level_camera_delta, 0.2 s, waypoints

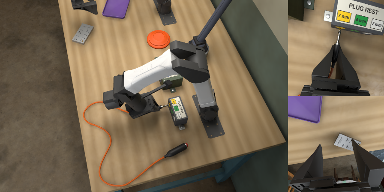R -230 933 971, -2 100 -4, 27 -4 -96, 75. L 48 1015 500, 35 93 9, 26 0 -97, 13. Camera 1051, -1 88 48, 100 1 0

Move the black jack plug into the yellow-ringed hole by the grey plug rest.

L504501501500500500496
